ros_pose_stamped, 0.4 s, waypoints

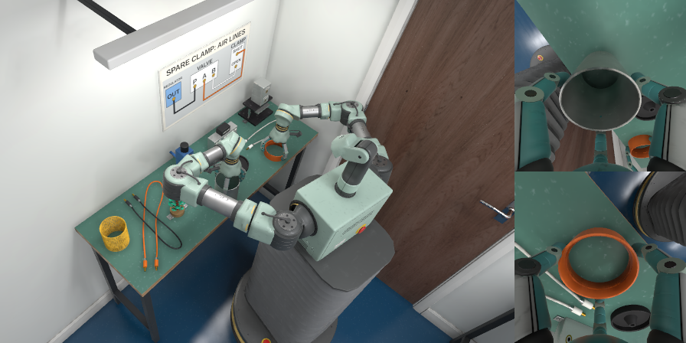R 521 -216 829, 0 0 -100, -44 90 0, 103, tips 0 -62 147, 51 28 147, -51 28 147. L 435 130 908, 0 0 -100, 97 26 0, 95, tips 0 57 147, 50 -28 147, -47 -25 147. Base. Camera -283 747 2188, 43 -46 -78, -60 -79 14
right_pose: {position: {x: 0.5211, y: -0.2156, z: 0.8290}, orientation: {x: -0.225, y: 0.974, z: 0.002, w: 0.001}}
right_gripper: {position: 0.1031}
right_thumb: {thumb_x: 0.0000, thumb_y: -0.0623, thumb_z: 0.1474}
right_index: {index_x: 0.0508, index_y: 0.0281, index_z: 0.1469}
right_middle: {middle_x: -0.0510, middle_y: 0.0282, middle_z: 0.1468}
left_pose: {position: {x: 0.4349, y: 0.1297, z: 0.9076}, orientation: {x: -0.609, y: -0.793, z: 0.000, w: 0.002}}
left_gripper: {position: 0.0954}
left_thumb: {thumb_x: 0.0000, thumb_y: 0.0572, thumb_z: 0.1471}
left_index: {index_x: 0.0496, index_y: -0.0279, index_z: 0.1469}
left_middle: {middle_x: -0.0466, middle_y: -0.0253, middle_z: 0.1467}
base: {forward: 0.0000, left: 0.0000, turn_left: 0.000}

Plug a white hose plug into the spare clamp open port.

right_pose: {position: {x: 0.5204, y: -0.2153, z: 0.8261}, orientation: {x: -0.225, y: 0.974, z: 0.002, w: -0.001}}
right_gripper: {position: 0.0885}
right_thumb: {thumb_x: 0.0000, thumb_y: -0.0478, thumb_z: 0.1484}
right_index: {index_x: 0.0273, index_y: 0.0161, index_z: 0.1448}
right_middle: {middle_x: -0.0279, middle_y: 0.0154, middle_z: 0.1439}
left_pose: {position: {x: 0.4347, y: 0.1295, z: 0.9078}, orientation: {x: -0.609, y: -0.793, z: 0.001, w: 0.002}}
left_gripper: {position: 0.0804}
left_thumb: {thumb_x: 0.0000, thumb_y: 0.0434, thumb_z: 0.1464}
left_index: {index_x: 0.0248, index_y: -0.0150, index_z: 0.1436}
left_middle: {middle_x: -0.0226, middle_y: -0.0153, middle_z: 0.1437}
